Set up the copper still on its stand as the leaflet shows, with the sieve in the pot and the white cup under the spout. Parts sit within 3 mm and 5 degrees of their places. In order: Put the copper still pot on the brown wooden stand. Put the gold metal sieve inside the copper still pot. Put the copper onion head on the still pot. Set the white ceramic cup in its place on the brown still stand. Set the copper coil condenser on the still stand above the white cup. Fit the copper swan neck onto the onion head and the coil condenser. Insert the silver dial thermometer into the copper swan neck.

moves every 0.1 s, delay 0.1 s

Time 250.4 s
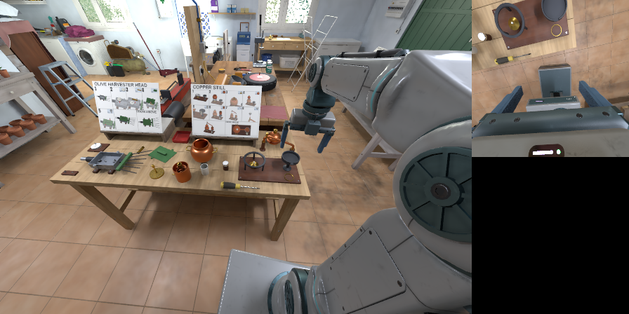C545 R554591348500600500598500480110e545524261

hold
B500500505
B500500516
B500500533
R499500500 B500500548
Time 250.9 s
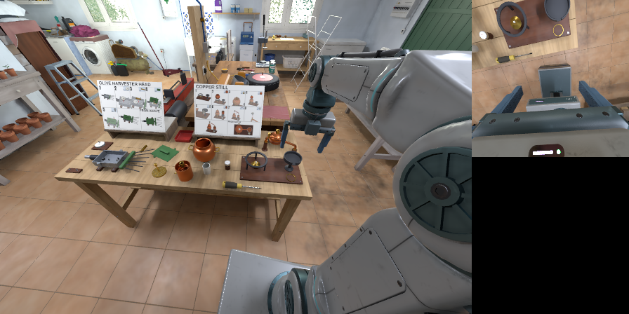C545 R554591348499600500598501480110e545524261

B500500560
R499500500 B500500567
R499500500 B500500570
B500500569
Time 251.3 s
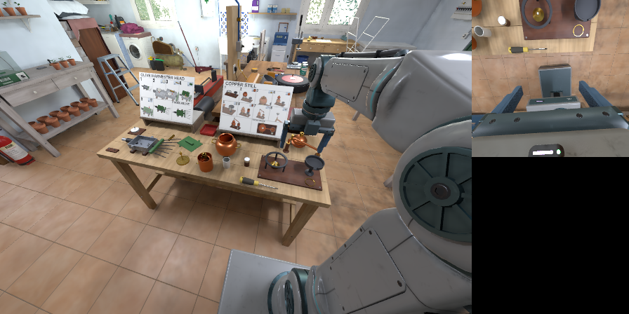C545 R554591348499600500598501480110e546524261

B500500565
B500500557
B500500544
B500500529
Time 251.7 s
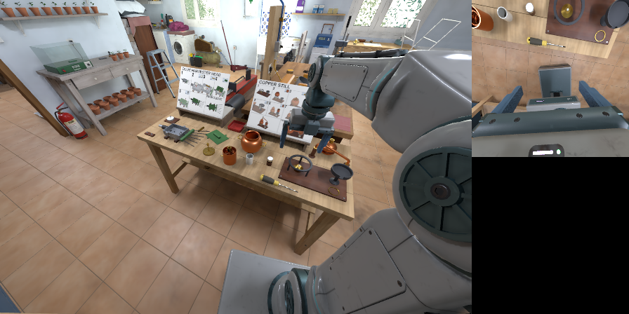C545 R554591348500600500598500480110e546524261

R501500500 B500500513
R502500500 B505500506
B517500510
B531501521
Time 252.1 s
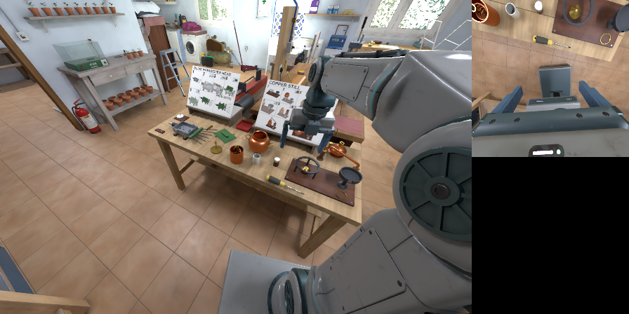C545 R554591348500600500598500480110e545524261

B543501532
R499500501 B552502538
B559502542
B561502544
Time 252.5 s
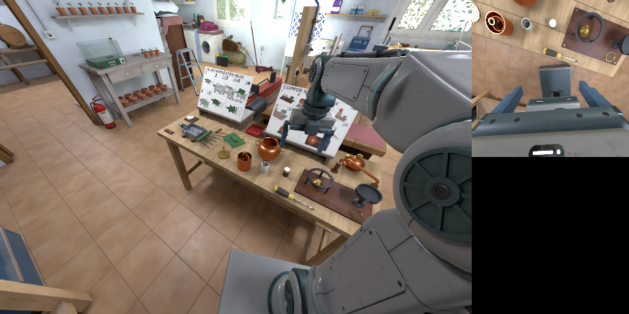C545 R554591348499600500598501480110e545524258

B560502543
B555502540
B548502535
B537501526
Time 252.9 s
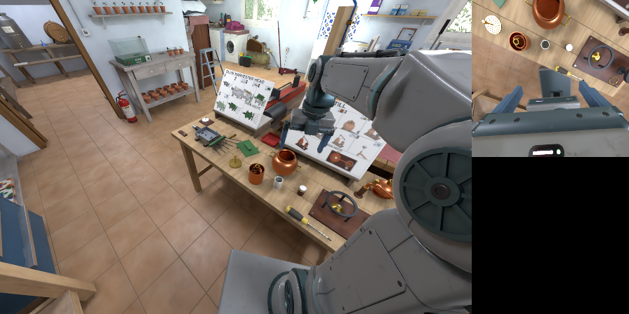C545 R554591348500600500598500480110e545524258

B524501516
B510500506
hold
hold
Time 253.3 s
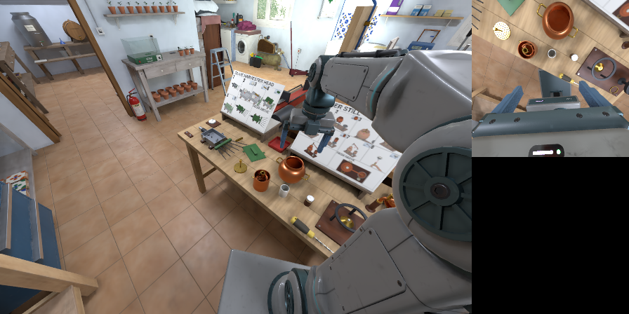C545 R554591348500600500598500480110e545524261

R505501510 B501500501
R510504522500499500500
R515515531500497500500
R516527533501495500500
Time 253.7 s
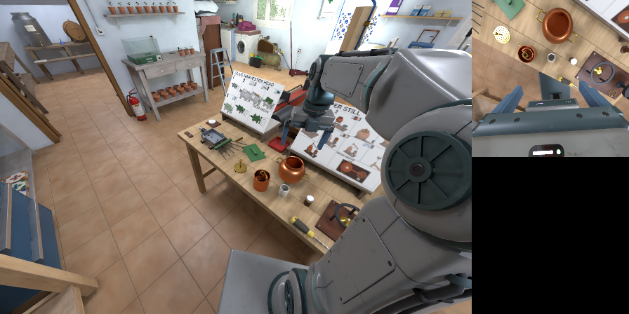C545 R557593354500600500598500482110e546524265

R516535533501493500500
R516540531501492499500
R515542529501491499500
R513543527501490500500
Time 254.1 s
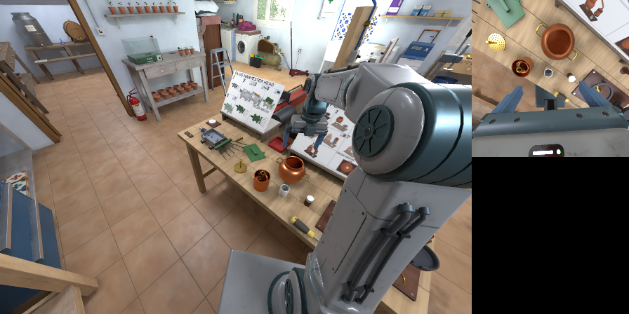C545 R564608368500600501600500492110e549528282

R513545527501490500500
R513545526500491500500
R513544524500492500500
R512542522500494500500
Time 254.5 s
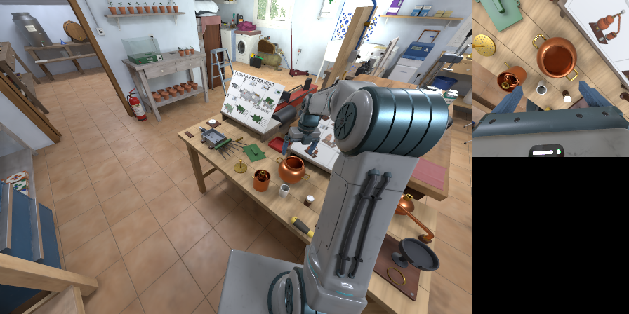C545 R569628380499600500600500507110e553535298

R510533517500496500500
R508523512500497499500
R505512506
hold
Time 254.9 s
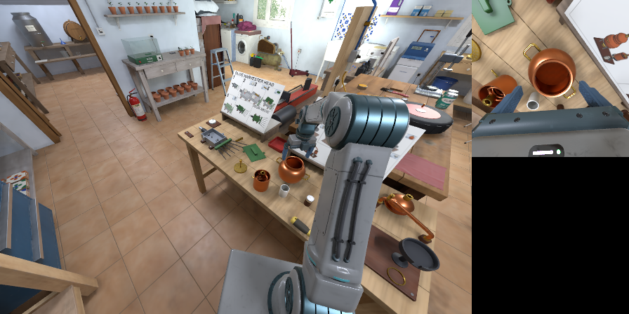C545 R573641387500600500599500513110e557542309

R500500500
hold
R500502500
R501511499
R502521499500500501500
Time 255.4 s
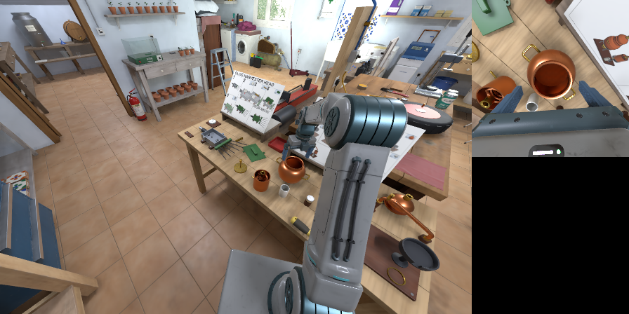C545 R574642387500600500599500512110e557543310

R502525500
R501522500
R500513499
hold
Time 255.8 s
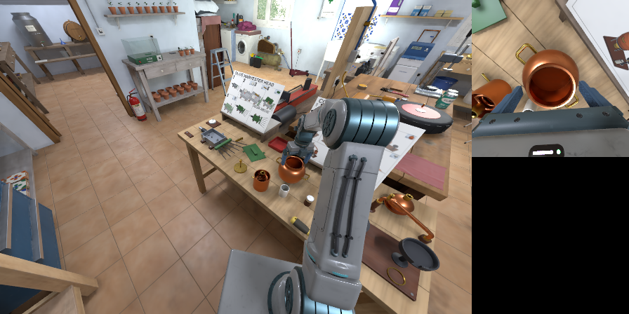C545 R574651387499600500599501512110e559546314

R500500500
hold
R500500500500500500460
R500500500500500500460
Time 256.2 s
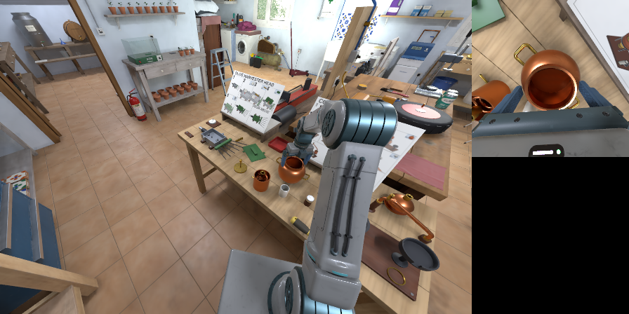C545 R574652387499600500599501512110e559546314

R500500500500500500460
R500500500500500500490
R500500500500500500490
R500500500500500500490
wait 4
R500492498500502500500
R502483496500504500500
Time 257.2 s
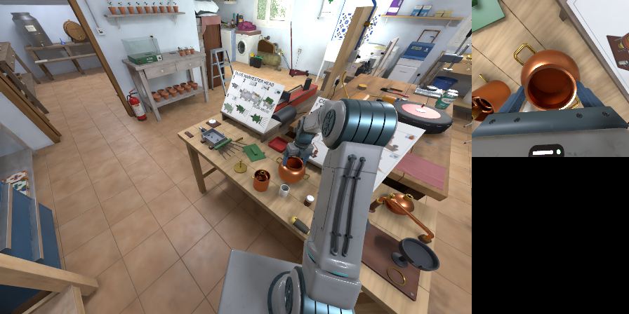C545 R574652387499600500599501512093e559546314

R506471490500508499500
R510464484500512499500
R513462478501516500500
R515464475501518500500
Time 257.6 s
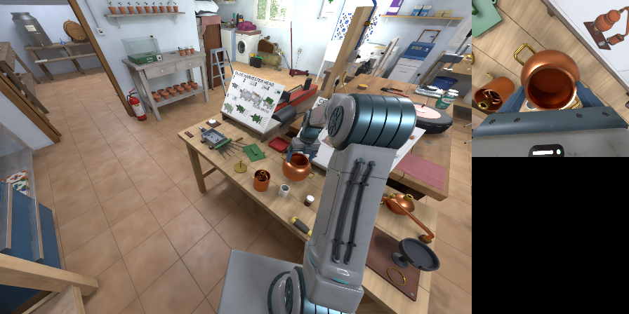C545 R577640381500600500600500498093e558541307

R516470474500518500500
R515476476500517500500
R516482476500517500500
R516485475500518500500
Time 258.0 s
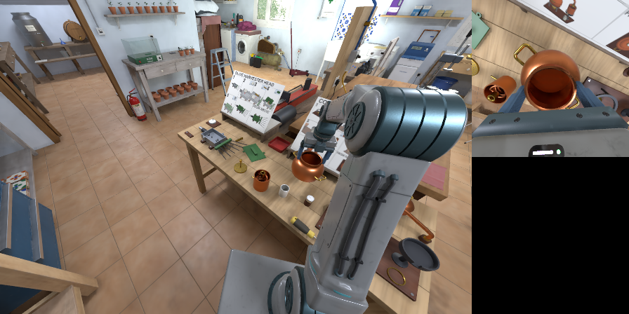C545 R584628370500600501596500471093e556534296

R516488475500518500500
R516490476500517500500
R516492477500517500500
R515494476500518500500
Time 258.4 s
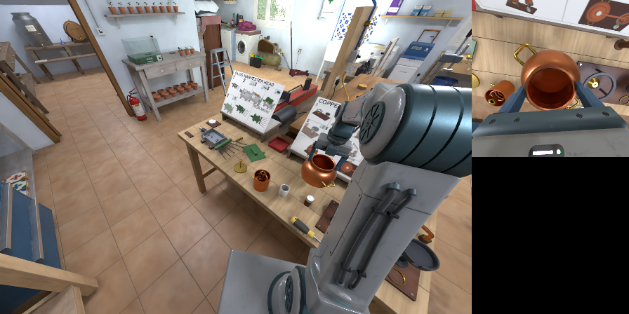C545 R591624360500600501584500446093e556531288

R515495476500518500500
R516496475500518500500
R517498475500517500500
R517500474500517500500
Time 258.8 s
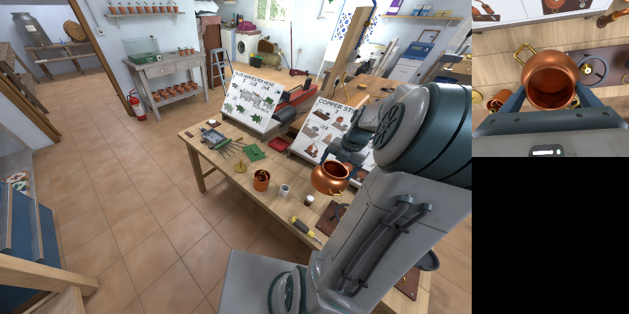C545 R598623349500600501566501425093e555528281

R517501472500518500500
R518502471500518500500
R520503469500517500500
R521505466500517500500
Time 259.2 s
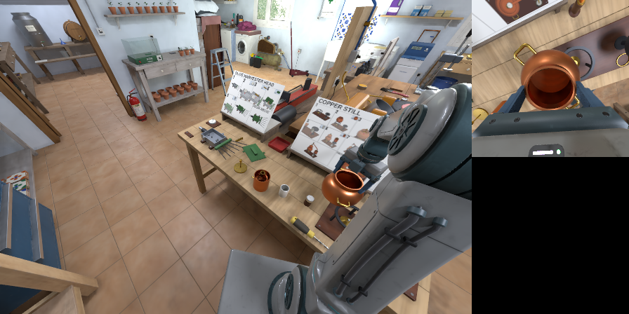C545 R606624337500600501544501410093e556527276

R521507465500517500500
R520509466500515500500
R515510473500511500500
R510509481500508500500
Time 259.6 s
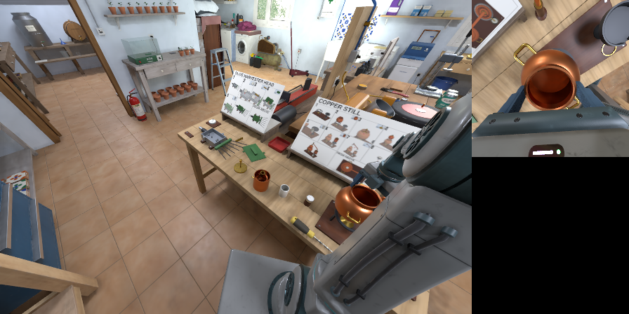C545 R615629322500600501521501402093e557526272

R505504490
hold
hold
hold
R500500501
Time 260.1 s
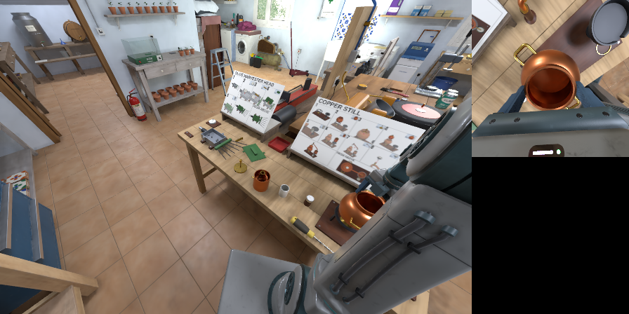C545 R617631319500600501516501401093e558526272

R500502502500501500500
R500503503
R500503502
R500503501
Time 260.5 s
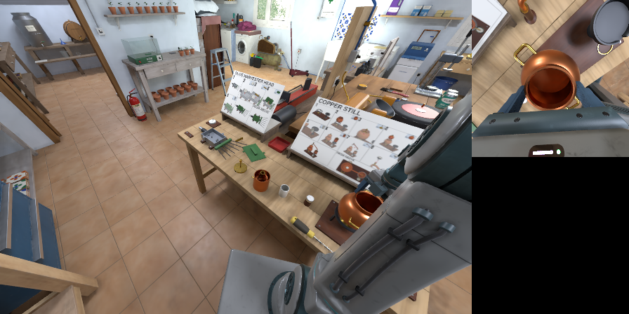C545 R617632319500600501515501401093e558527273

R499504500
R499504500
R500504500
R500504500
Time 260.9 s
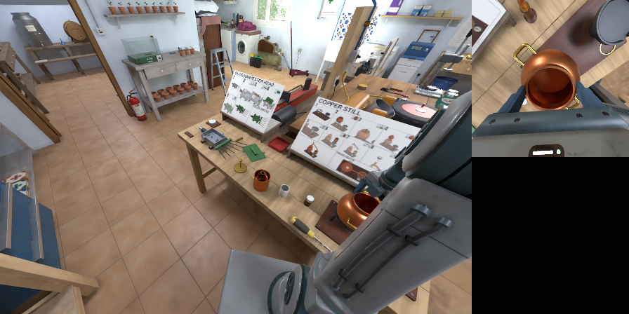C545 R617634320500600501515501401093e559527274

R500504499
R500504499
R500497500
hold
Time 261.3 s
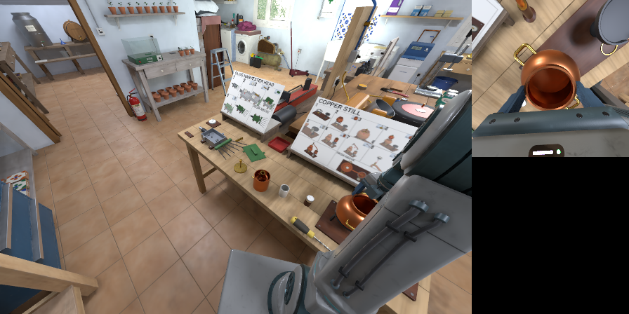C545 R617637320500600501515501401093e560527276

hold
hold
hold
hold
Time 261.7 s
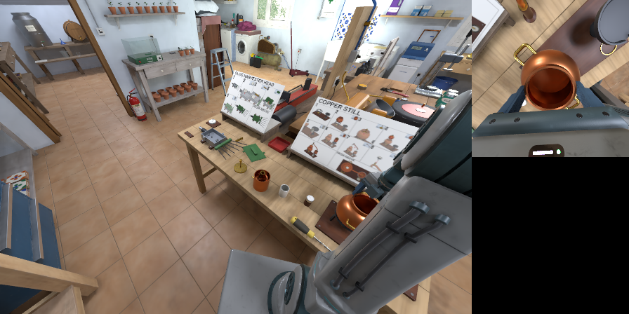C545 R617636320500600501515501401093e559527275

R500499499
R500501499
R501502499500500501500
R500503500
R500504500
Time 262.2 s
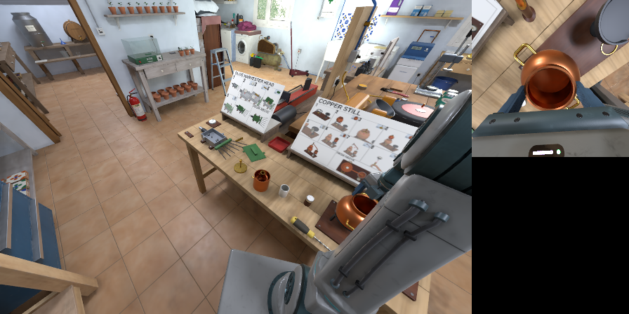C545 R618637319499600501515501401093e560528276

R500504499
R500498500
R500498499500500500500
hold
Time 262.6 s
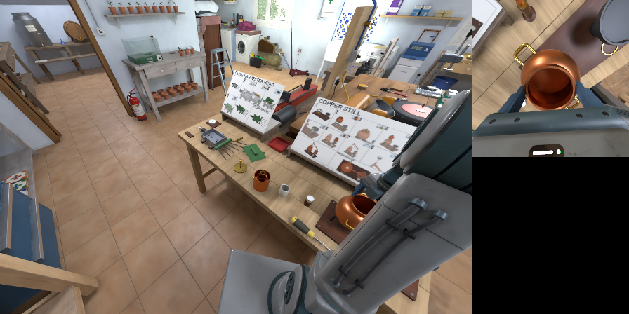C545 R617637320499600501515501401093e560528276

hold
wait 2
R500500500500500500514
hold
hold
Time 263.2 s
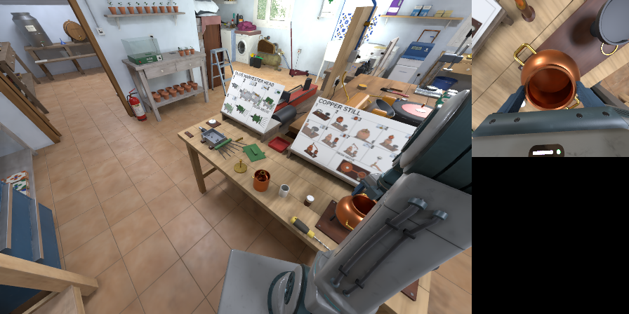C545 R618637319499600501515501401107e560528276

hold
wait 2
R498489500
R494479502
R480477510
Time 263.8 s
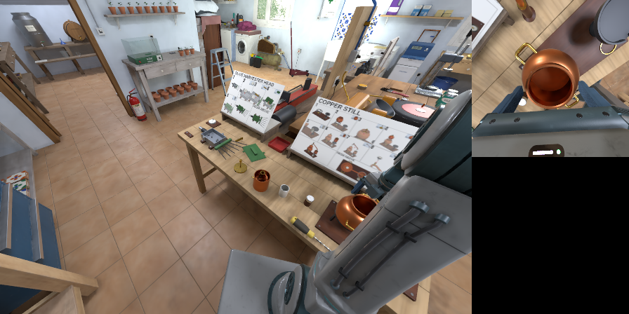C545 R617634319500600501515501401107e559527275

R466482520500499500500
R458486525500498500500
R456490527500498500500
R457493529500498500500
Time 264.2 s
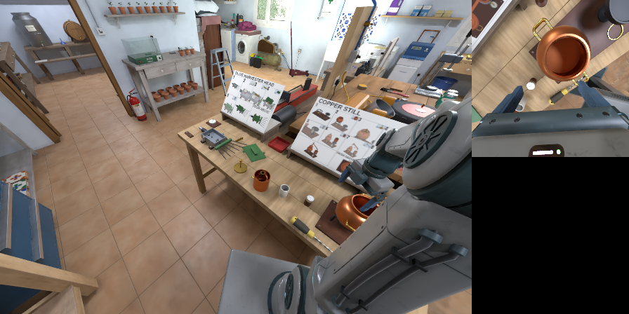C545 R602627328500600501517501401107e554525269

R457496531500498500460
R458498531500497500460
R459499532500497501460
R459501533500497501481
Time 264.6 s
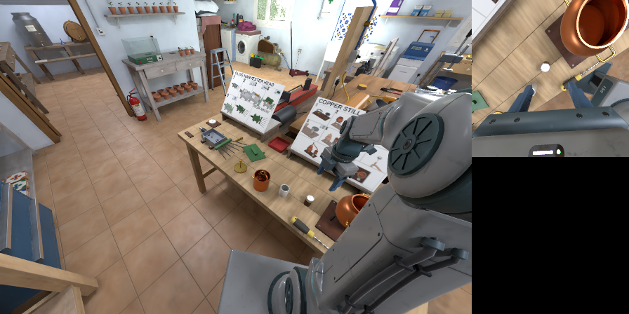C545 R583625341500600500521500402067e550525270

R459504533500497500500
R459506533500496500500
R460506533501496500500
R461508533501497500500
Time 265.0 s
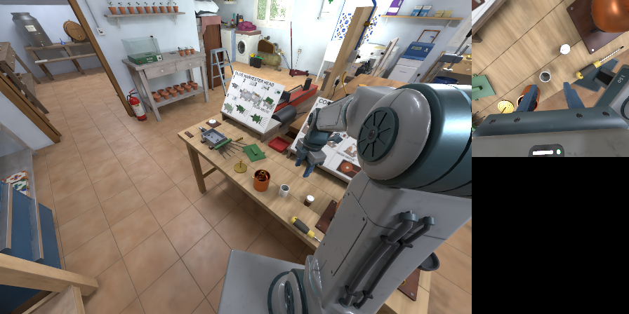C545 R565627356500600500526500403050e548527279

R460509533500497500500
R460511533500496500500
R461512533501496500500
R461514532501497501500
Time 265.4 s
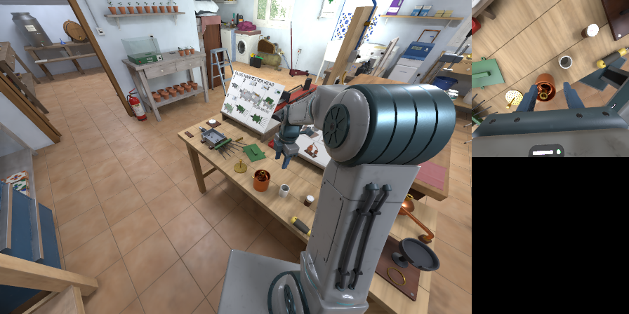C545 R547631370501600500531499405050e544531291

R461515531500497501500
R461517530500497500500
R461518530
R461520529501498500500
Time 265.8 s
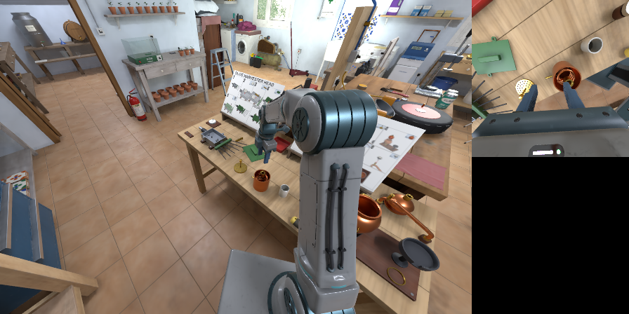C545 R530638384500600499535499406050e539538304

R462521528501497500500
R463522526
R465522524
R471519519
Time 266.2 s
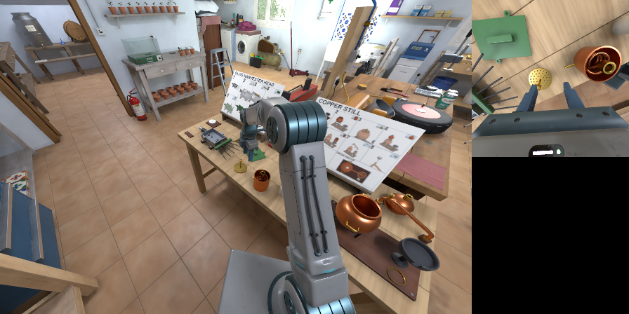C545 R514648396501600500537499407050e531549317

R479514512
R490507505
R497502501
hold
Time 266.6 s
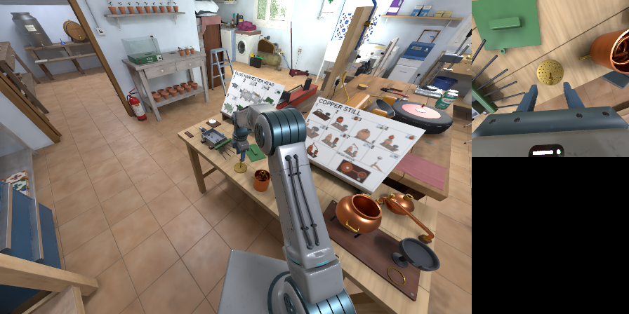C545 R506653400500600500537500407050e526556323

hold
R501510500500499500500
R502520500
R502523500500499501500
R501519500
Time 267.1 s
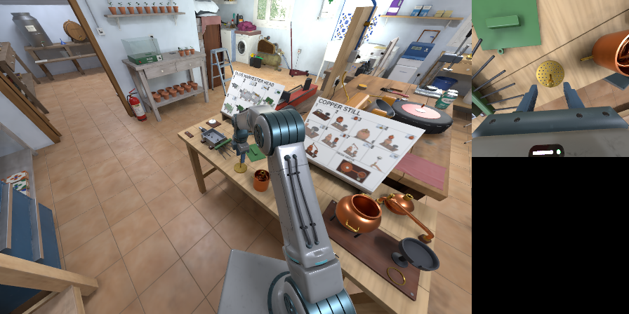C545 R506657400500600500538500407050e525558324

R500510500500500500500
R500503500
hold
hold
